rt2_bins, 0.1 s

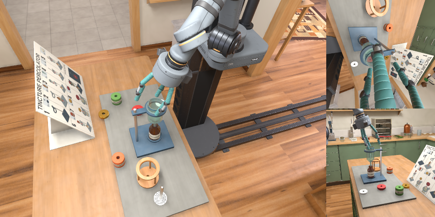R 294 -446 1112, -11 -33 -94, 68 -71 17, 88. Camera 783 -602 1723, -57 24 -78, 32 95 6

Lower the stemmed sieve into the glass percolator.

0 129 128 134 128 128 128 159
